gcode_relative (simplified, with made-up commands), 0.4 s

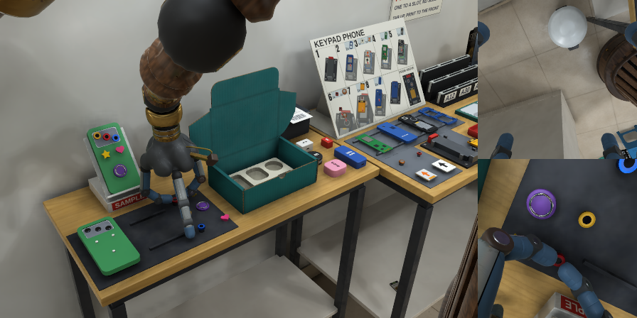R 603 -232 867, 0 -4 -100, 63 78 -3, 10, tips 0 -14 163, 131 0 169, 0 15 163, -130 0 169. L 730 242 1122, 0 0 -100, 0 -100 0, 195, tips 0 110 179, 110 0 179, 0 -110 179, -110 0 179. Camera 3 489 1552, 43 -73 -52, -86 -50 0

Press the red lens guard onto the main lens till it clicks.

T1 G91 G1 X-34.1 Y28.3 Z36.9 A0.2 B0.7 C14.1 S0.0
T1 M100 (index) -6.7 0.0 4.1
T1 M100 (ring) 6.4 0.0 4.1
T2 G91 G1 X0.0 Y0.1 Z0.0
